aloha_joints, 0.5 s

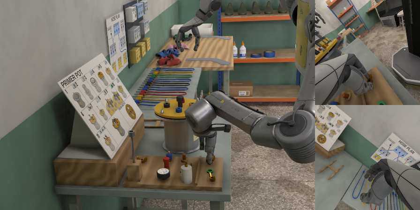R joints 71 95 -72 114 -105 52 -136, 562 -371 302, 0 0 -100, 100 1 0, 44, tips 14 20 134, 26 81 135, 7 81 136, -11 44 71. L joints 18 55 -40 123 78 -65 -45, 438 208 33, 0 0 -100, 7 100 0, 4, tips 16 -36 134, 17 -64 136, 7 -47 80, -11 -43 71. Torso joints 812. Base. Camera 365 1463 687, 18 -92 -34, -98 -17 -6
[0.315, 0.964, -0.695, 2.143, 1.367, -1.140, -0.788, 0.04, 0.016, -0.036, 0.134, 0.017, -0.064, 0.136, 0.007, -0.047, 0.080, -0.011, -0.043, 0.071, 1.241, 1.657, -1.249, 1.984, -1.829, 0.907, -2.374, 0.43, 0.014, 0.020, 0.134, 0.026, 0.081, 0.135, 0.007, 0.081, 0.136, -0.011, 0.044, 0.071, 0.812, 0.000, 0.000, 0.000]

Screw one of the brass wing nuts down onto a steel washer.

[0.315, 0.964, -0.695, 2.142, 1.367, -1.139, -0.788, 0.00, 0.018, -0.054, 0.128, 0.020, -0.047, 0.129, 0.007, -0.047, 0.074, -0.011, -0.043, 0.066, 1.241, 1.657, -1.249, 1.984, -1.829, 0.907, -2.374, 0.43, 0.014, 0.021, 0.134, 0.026, 0.081, 0.135, 0.007, 0.081, 0.136, -0.011, 0.044, 0.071, 0.812, 0.000, 0.000, 0.000]
